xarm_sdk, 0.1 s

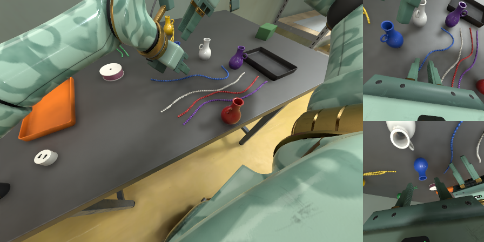R 622 -340 104, 28 50 -82, -87 50 0, 54. L 539 -267 45, 5 -67 -74, -100 -8 0, 22. Camera 269 -45 270, 43 -35 -83, -63 -78 0
right.set_servo_cartesian([622.1, -339.6, 104.5, 179.7, 35.3, -119.9])
right.set_gripper_position(420)
left.set_servo_cartesian([538.9, -266.9, 44.7, 179.7, -41.8, -85.1])
left.set_gripper_position(167)

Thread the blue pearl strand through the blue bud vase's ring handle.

right.set_servo_cartesian([624.0, -337.9, 101.3, 179.7, 35.3, -118.6])
left.set_servo_cartesian([539.8, -266.4, 40.9, 179.9, -42.0, -85.5])
